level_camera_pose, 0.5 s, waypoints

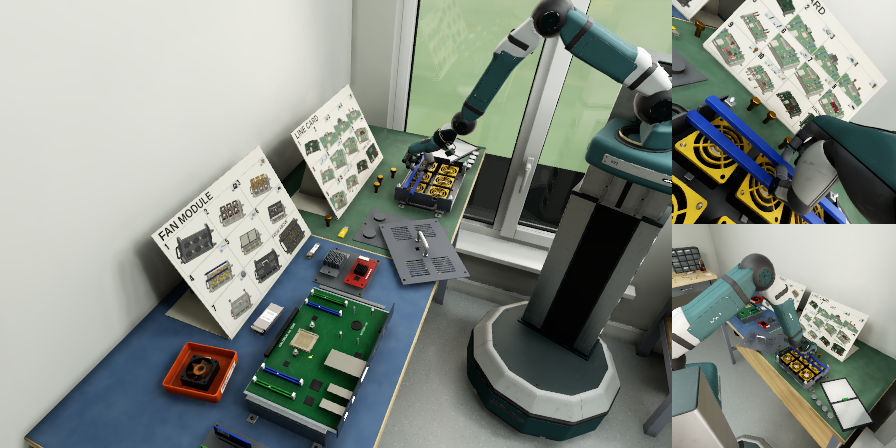R 273 792 1300, -5 100 5, -91 -6 42, 1, tips 18 34 106, 19 57 108, 7 44 67. Base. Camera 832, 0 62 79, 100 0 0
R568698575495600505409494542001t500500500i500500500m500500500 B500500500

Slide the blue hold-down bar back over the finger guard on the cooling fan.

R577694571495600505409494541000t500505498i501494497m500500496
